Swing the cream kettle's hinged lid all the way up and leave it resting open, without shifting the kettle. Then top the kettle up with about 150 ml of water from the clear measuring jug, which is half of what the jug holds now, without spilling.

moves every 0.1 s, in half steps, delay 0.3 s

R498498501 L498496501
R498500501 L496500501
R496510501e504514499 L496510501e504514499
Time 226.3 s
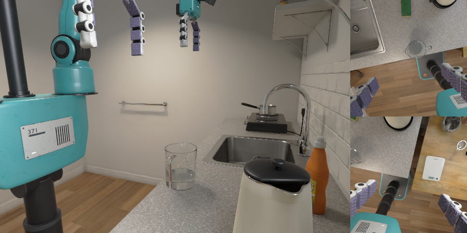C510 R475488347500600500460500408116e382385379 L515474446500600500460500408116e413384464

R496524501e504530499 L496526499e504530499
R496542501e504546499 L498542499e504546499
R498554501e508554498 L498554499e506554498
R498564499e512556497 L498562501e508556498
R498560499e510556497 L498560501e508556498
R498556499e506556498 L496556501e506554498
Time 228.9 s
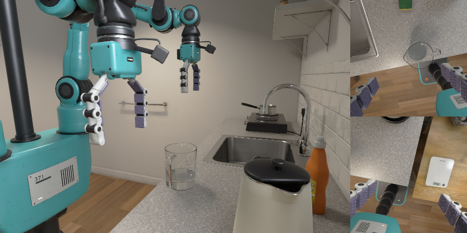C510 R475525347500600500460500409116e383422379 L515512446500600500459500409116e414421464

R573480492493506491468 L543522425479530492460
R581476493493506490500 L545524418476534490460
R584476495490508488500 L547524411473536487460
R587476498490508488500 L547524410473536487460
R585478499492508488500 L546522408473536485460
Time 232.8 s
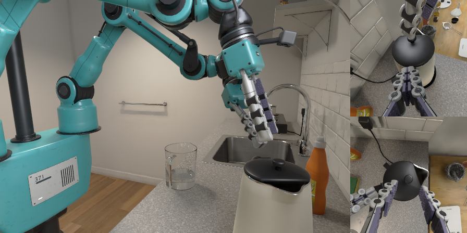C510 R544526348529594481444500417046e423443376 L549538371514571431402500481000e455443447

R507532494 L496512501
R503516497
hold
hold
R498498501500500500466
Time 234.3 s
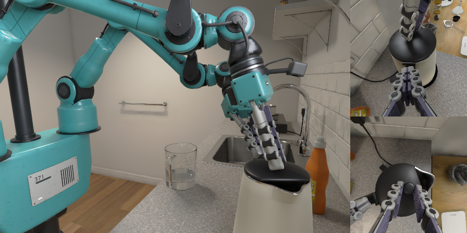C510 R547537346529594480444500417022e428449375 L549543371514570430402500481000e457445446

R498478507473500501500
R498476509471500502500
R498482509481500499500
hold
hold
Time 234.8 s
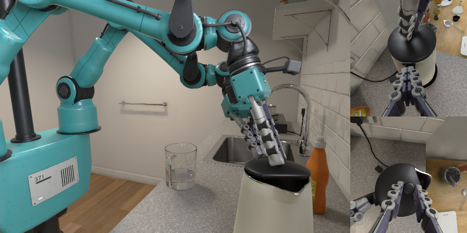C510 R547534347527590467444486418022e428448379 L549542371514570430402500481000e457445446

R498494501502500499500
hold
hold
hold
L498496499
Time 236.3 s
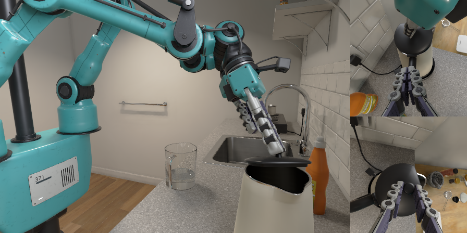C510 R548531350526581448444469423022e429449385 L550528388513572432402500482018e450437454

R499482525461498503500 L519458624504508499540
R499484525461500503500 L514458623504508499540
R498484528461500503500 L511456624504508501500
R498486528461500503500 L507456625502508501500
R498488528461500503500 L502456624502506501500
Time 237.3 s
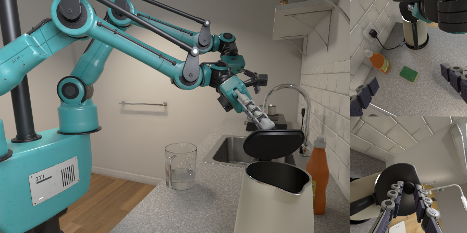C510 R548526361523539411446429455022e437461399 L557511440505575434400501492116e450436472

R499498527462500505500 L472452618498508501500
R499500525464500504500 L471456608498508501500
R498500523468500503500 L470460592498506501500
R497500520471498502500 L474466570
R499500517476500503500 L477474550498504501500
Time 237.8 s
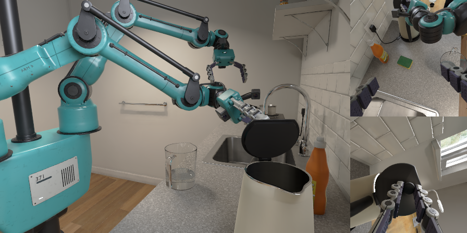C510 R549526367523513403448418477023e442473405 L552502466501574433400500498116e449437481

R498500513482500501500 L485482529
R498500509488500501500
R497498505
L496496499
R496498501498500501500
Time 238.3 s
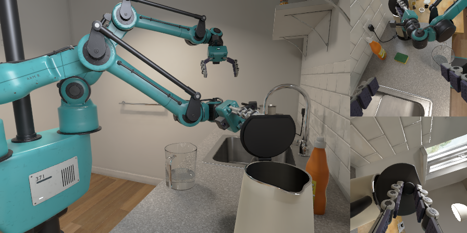C510 R549526370523496403449414492023e445481408 L549498477499573432400500501116e448437484

hold
hold
hold
R498498501500500500521 L498496499
hold
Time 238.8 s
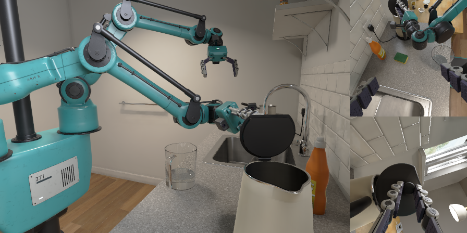C510 R549526371523494403449414493023e445482408 L549498477499573432400500501116e448437484

hold
hold
R492496509
R489498526
R484496552
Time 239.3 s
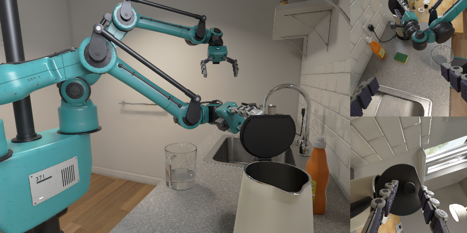C510 R549527371523494403449414493044e445482408 L549498477499573432400500501116e448437484

R478492577
R467482587506498500500
R450472585516492499500
R435472564529488498500
R424484540539484497500
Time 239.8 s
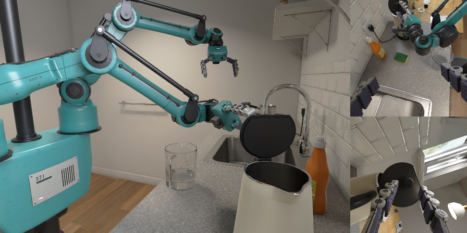C510 R546526382524495403449414492044e443482413 L549498477499573432400500501116e448437484

R423502522543484496500
R423516516545484497500
R426526517545486497486
R426532519545488497500
R426538523545488497500
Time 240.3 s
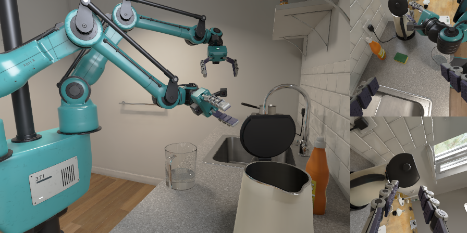C510 R532524392534518408450420466044e430459415 L549498477499573432400500501116e448437484

R422540526547490497500
R421544531547492497500
R422546533547494497500
R423548537548494499500
R425550542548494499500
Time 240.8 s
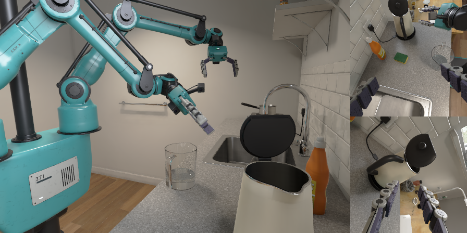C510 R517533397543546422453437438029e417443411 L549498477499573432400500501116e448437484

R424550547548496501500
R425550549548498501500
R426552553548500501500
R428552554548500501500
R431556557549500503500
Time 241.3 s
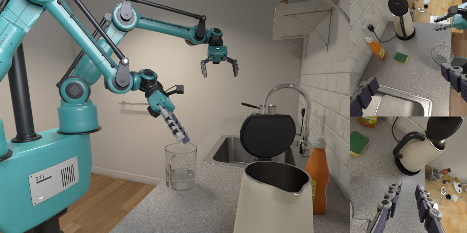C510 R501544406546568443455462419030e406434408 L549498477499573432400500501116e448437484

R436560558549502503500
R446566553545502504500
R463572544538502504500
R479570529530502504500
R493560512520502503500
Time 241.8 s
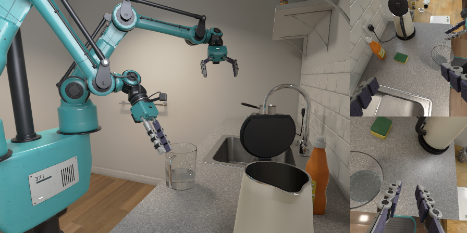C510 R488557418545584469455491411030e402432406 L549498477499573432400500501116e449437484

R501542502
R501522496
hold
hold
hold
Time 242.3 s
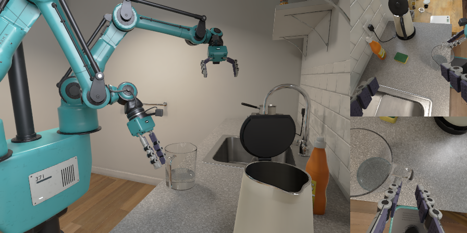C510 R486569421543588480454502411030e409436409 L549498477499573432400500501116e448437484

hold
R504508499500502500500
R510520499500504500500
R517536495
R522546490500504500500
R523550487
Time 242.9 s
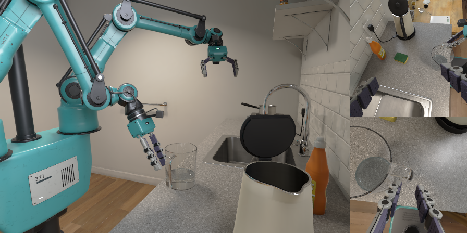C510 R486570421543588480454502411030e410438409 L549498477499573432400500501116e448437484

R521548488
R516538489
R510526493
R505514494
R501504498
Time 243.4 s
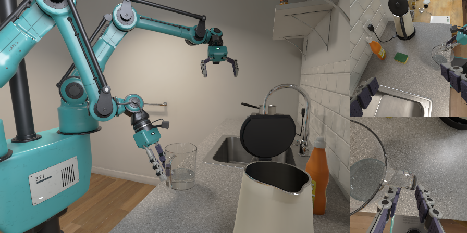C510 R491580419543588479452502412030e420446412 L549498477499573432400500501116e448437484

hold
R498496499500500500470
hold
hold
hold
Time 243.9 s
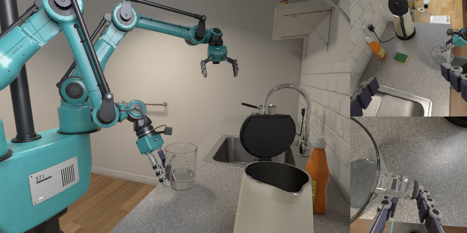C510 R493583418542588479452502412030e422448412 L549498477499573432400500501116e448437484

hold
hold
hold
hold
R498492501
R498484501
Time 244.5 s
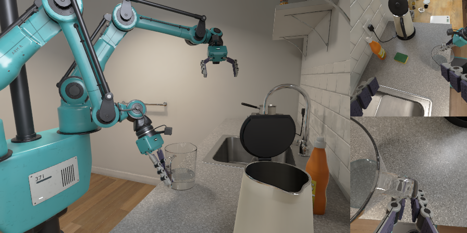C510 R493583418543588479452503412009e422447412 L549498477499573432400500501116e448437484

R498474501
R498464499502500499500
R496456499
R496450499
R496450499
R498456499
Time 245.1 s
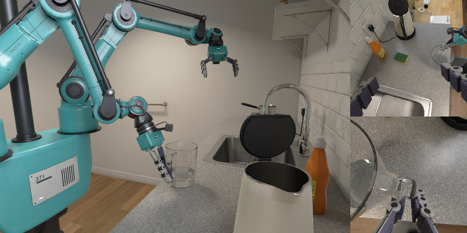C510 R493578418541588478452501412009e419444411 L549498477499573432400500501116e448437484

R498470499
hold
hold
hold
R494482495503500497500
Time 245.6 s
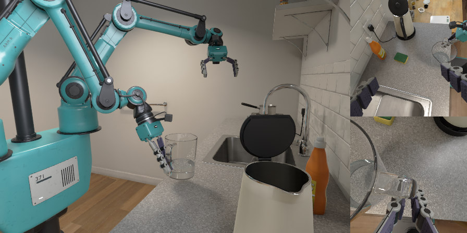C510 R493571418542588479452502412009e414439408 L549498477499573432400500501116e448437484

R493466490
R489452476505500496500
R486446460505502496500
R485444440503504497500
R482444424
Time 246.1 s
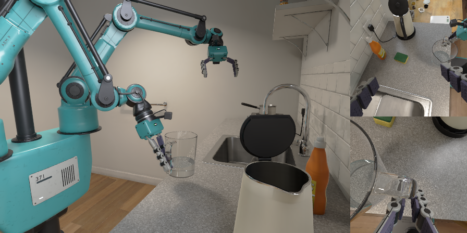C510 R492568417542588479452502412009e411437406 L549498477499573432400500501116e448437484

R481444406499506498500
R482444393499506498500
R483446384498508501500
R484448380496508501500
R488450379494508502500
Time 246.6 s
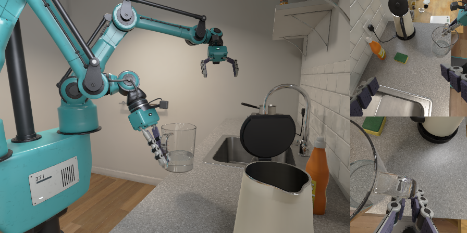C510 R490557401541588478449503414009e400429396 L549498477499573432400500501116e448437484

R492452377492508502500
R496454376490508503500
R498454376491508505500
R502454377489508505500
R506454377489508505500
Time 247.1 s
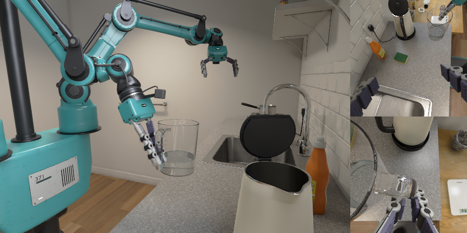C510 R488548376537589472445497417009e391424387 L549498477499573432400500501116e449437485

R510454376488508508500
R513452378486508508500
R517452379484508511500
R522450381482508511500
R531448383479508514500
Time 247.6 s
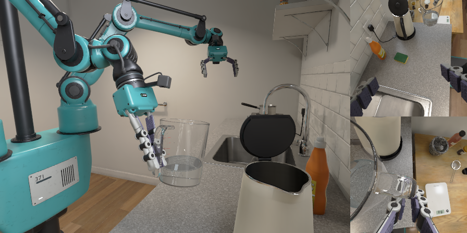C510 R490539350530588463441486421009e389424383 L549498477499573432400500501116e449437485

R536448386478508517500
R543446390474508520500
R550446398473508522500
R554446414469506523500
R558450433470506525500
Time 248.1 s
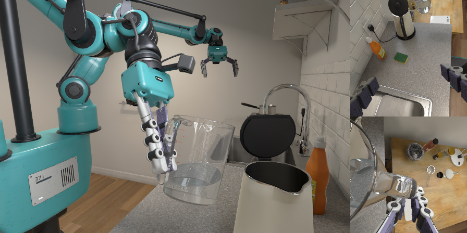C510 R497529325516584448439467428009e397427378 L549498477499573432400500501116e449437485

R554454457470504525500
R552460477471504523500
R546468493474502520500
R538474504478500519500
R530480510482500516500
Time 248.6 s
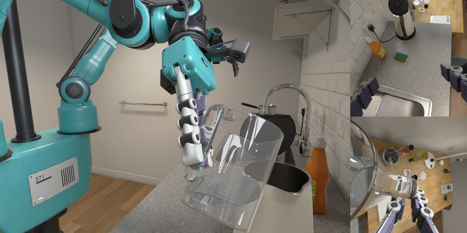C510 R508520312498572430446441441009e413436375 L549498477499573432400500501116e448437485

R522482512485500513500
R517486514490500509500
R510490512493500506500
R504492507497500503500
hold
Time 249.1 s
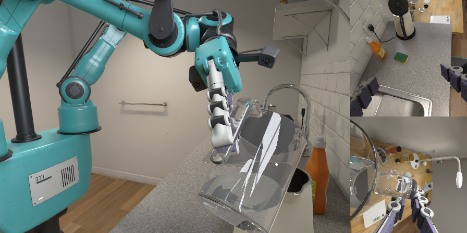C510 R515517313489560421453427450009e423443377 L549498477499573432400500501116e448437485

hold
hold
hold
hold
hold
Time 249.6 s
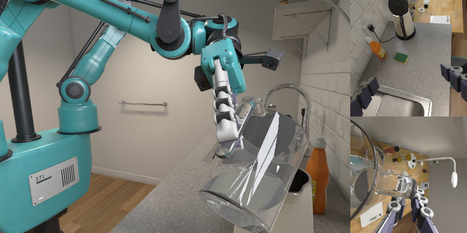C510 R516516314488559420455425452009e424445378 L549498477499573432400500501116e448437484

hold
hold
hold
hold
hold
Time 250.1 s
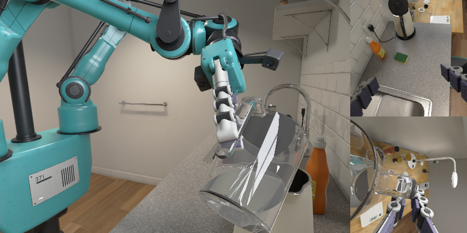C510 R516516314488559420455425452009e424445378 L549498477499573432400500501116e448437485

R501492504496500501500
R505488509493500504500
R510484514490500507500
R511482516488500510500
R511482516488500510500
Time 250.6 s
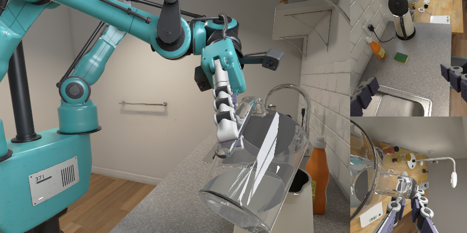C510 R517516315488557419456424453009e425445378 L549498477499573432400500501116e448437485

R511484516490500509500 L496496499
R508484512492500509500
R505484509493500506500
R504484505493500506500
R504484505493500506500
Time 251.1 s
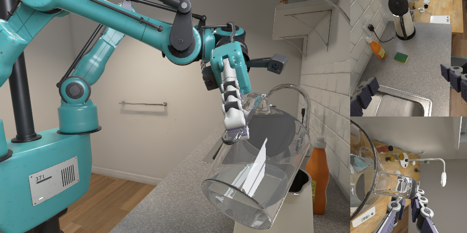C510 R520513318483549415462417460009e429450380 L549498477499573432400500501116e448437484

R504484505493500506500
R502484508493500504500
R502484508495500504500
R502482506495500504500
R504484505495500506500
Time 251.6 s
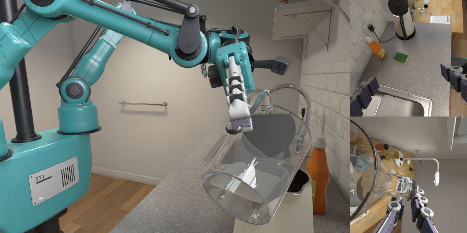C510 R521511319481544412466413464009e432452381 L549498477499573432400500501116e448437485

R504484505493500506500
R504484507493500506500
R504484507493500506500
R502484508493500506500
R502486506493500504500
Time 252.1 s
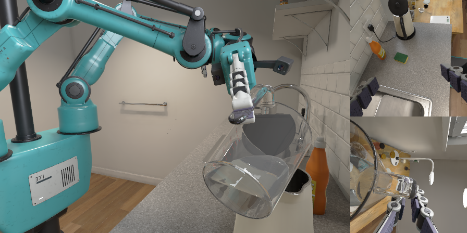C510 R523509321479538410470410468009e434455382 L549498477499573432400500501116e448437485

R501488504
R499492502498500501500
hold
R496496499
hold
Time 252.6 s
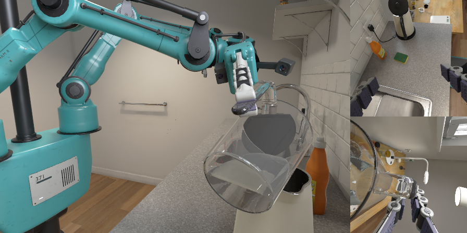C510 R524507322478534409473408472009e435457383 L549498477499573432400500501116e448437484

hold
hold
hold
hold
hold
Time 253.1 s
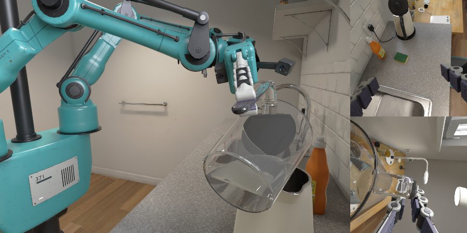C510 R524507322478534409474408472009e435457383 L549498477499573432400500501116e448437484

hold
hold
hold
hold
hold
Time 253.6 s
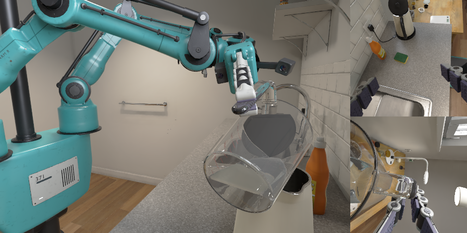C510 R524507322478534409473408472009e435457383 L549498477499573432400500501116e448437485

hold
hold
hold
hold
R495496497
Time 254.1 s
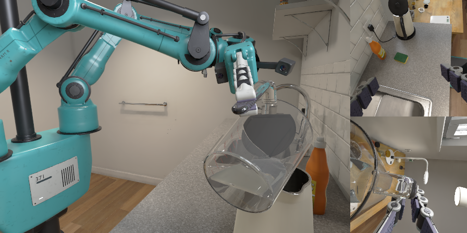C510 R524507322478534409473408472009e435457383 L549498477499573432400500501116e448437485

R491504492507500494500
R483514486511500488500
R477528478520500482500
R469538473526500476500
R463538467531500470500
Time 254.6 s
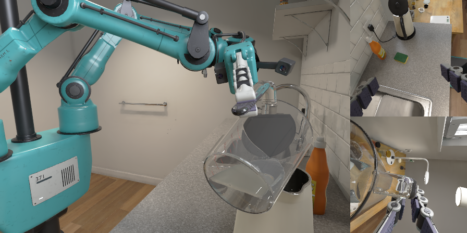C510 R523508321479537410471409470009e434455383 L549498477499573432400500501116e448437484

R460534464531500470500
R469520471523500479500
hold
hold
hold
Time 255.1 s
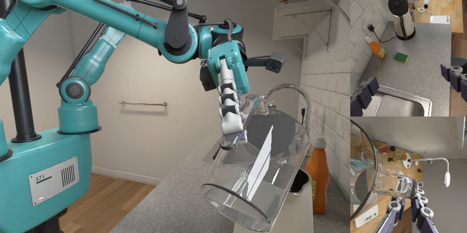C510 R517516315487557419456423453009e425445378 L549498477499573432400500501116e448437485

hold
hold
hold
R496496499501500498500
R495496497
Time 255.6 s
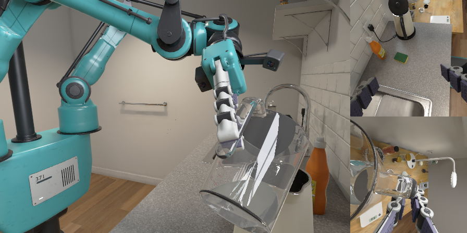C510 R517516314488558420455424452009e424445378 L549498477499573432400500501116e448437485

hold
hold
hold
hold
R490498495503500495500
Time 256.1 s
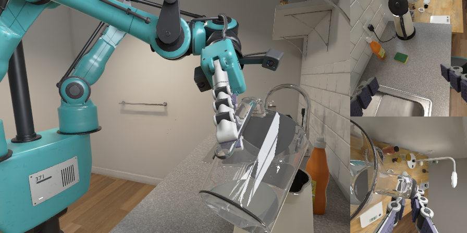C510 R516516314488558420455425452009e424445378 L549498477499573432400500501116e448437485

R483500490508500491500
R473504485513500486500
R466508485518498482500
R459514489523498479500
R452518499526498476500
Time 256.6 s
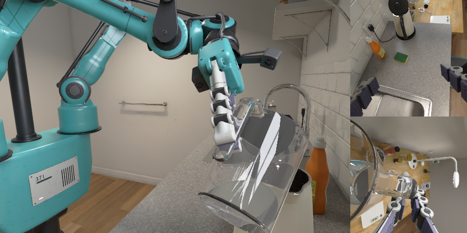C510 R515517313490561422452428450009e422442377 L549498477499573432400500501116e448437485

R444526516530498473500
R439532532532496472500
R436538554533494470500
R436542575533494472500
R442546594532494472500
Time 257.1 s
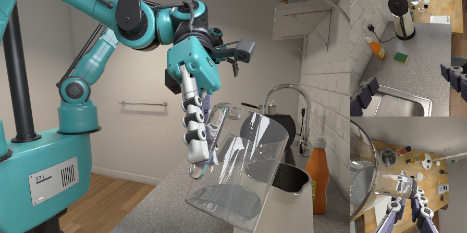C510 R505522313504575434443448437009e408433376 L549498477499573432400500501116e448437485

R447546607528492475500
R456546615527492478500
R461544617526492480500
R466542622523492485500
R473540624521492486500
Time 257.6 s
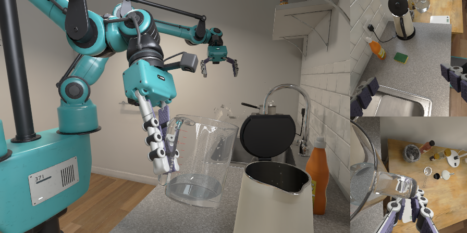C510 R494533332522585452439474426009e393425380 L549498477499573432400500501116e449437485

R478538625518492489500
R482538626518492489500
R486538627516492491500
R491538627514492492500
R497538628512492492500
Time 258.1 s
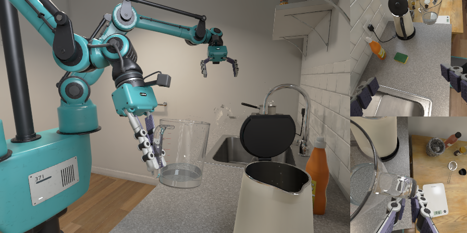C510 R489542358533587464441490420009e388424384 L549498477499573432400500501116e449437485

R499538627512492492500
R503540626511492495500
R505542626511490495500
R509544624509492495500
R512546621507492496500
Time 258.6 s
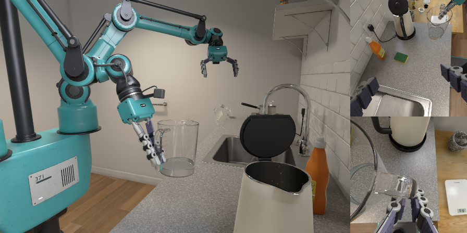C510 R488551385540588473445499416009e394426390 L549498477499573432400500501116e449437485

R515552618506492498500
R515560610504492499500
R515570587
R509576562502496499500
R506574534
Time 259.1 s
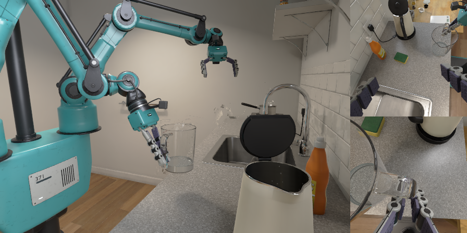C510 R491562410542588478450502413009e406432402 L549498477499573432400500501116e448437484

R500566515
R497552503
R496538499
R496524499
R498514499
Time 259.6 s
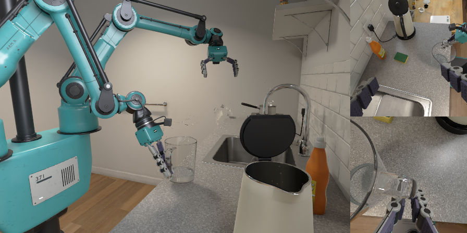C510 R493578418543588479452502412009e418444410 L549498477499573432400500501116e448437484

R498508501
R498504499502500499500
hold
hold
hold
